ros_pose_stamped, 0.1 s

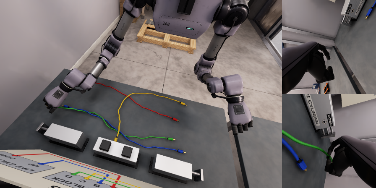R 534 -560 62, 17 -64 -75, 98 8 16, 2, tips 15 33 108, 22 57 109, 5 44 65, -12 42 57, -27 39 53. L 433 383 163, 16 59 -79, -99 8 -14, 11, tips 16 -28 109, 23 -65 109, 5 -43 74, -11 -40 66, -27 -38 60. Base. Camera 780 -50 700, -60 -8 -79, -24 97 9
right_pose: {position: {x: 0.5344, y: -0.5595, z: 0.0616}, orientation: {x: 0.653, y: 0.668, z: -0.181, w: 0.307}}
right_gripper: {position: 0.0018}
right_thumb: {thumb_x: 0.0149, thumb_y: 0.0334, thumb_z: 0.1078}
right_index: {index_x: 0.0217, index_y: 0.0567, index_z: 0.1094}
right_middle: {middle_x: 0.0050, middle_y: 0.0437, middle_z: 0.0649}
right_ring: {ring_x: -0.0116, ring_y: 0.0416, ring_z: 0.0566}
right_little: {little_x: -0.0275, little_y: 0.0390, little_z: 0.0527}
left_pose: {position: {x: 0.4332, y: 0.3834, z: 0.1633}, orientation: {x: -0.656, y: 0.681, z: 0.166, w: 0.279}}
left_gripper: {position: 0.0113}
left_thumb: {thumb_x: 0.0155, thumb_y: -0.0281, thumb_z: 0.1088}
left_index: {index_x: 0.0226, index_y: -0.0653, index_z: 0.1094}
left_middle: {middle_x: 0.0050, middle_y: -0.0434, middle_z: 0.0740}
left_ring: {ring_x: -0.0113, ring_y: -0.0398, ring_z: 0.0662}
left_little: {little_x: -0.0270, little_y: -0.0375, little_z: 0.0596}
base: {forward: 0.0000, left: 0.0000, turn_left: 0.000}

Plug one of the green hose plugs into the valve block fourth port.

right_pose: {position: {x: 0.5354, y: -0.5085, z: 0.0838}, orientation: {x: 0.605, y: 0.715, z: -0.155, w: 0.315}}
right_gripper: {position: 0.0000}
right_thumb: {thumb_x: 0.0169, thumb_y: 0.0439, thumb_z: 0.1033}
right_index: {index_x: 0.0207, index_y: 0.0462, index_z: 0.1029}
right_middle: {middle_x: 0.0050, middle_y: 0.0447, middle_z: 0.0628}
right_ring: {ring_x: -0.0115, ring_y: 0.0420, ring_z: 0.0561}
right_little: {little_x: -0.0274, little_y: 0.0399, little_z: 0.0513}
left_pose: {position: {x: 0.4332, y: 0.3838, z: 0.1634}, orientation: {x: -0.656, y: 0.681, z: 0.167, w: 0.279}}
left_index: {index_x: 0.0222, index_y: -0.0655, index_z: 0.1094}
left_middle: {middle_x: 0.0050, middle_y: -0.0434, middle_z: 0.0741}
left_ring: {ring_x: -0.0113, ring_y: -0.0398, ring_z: 0.0663}
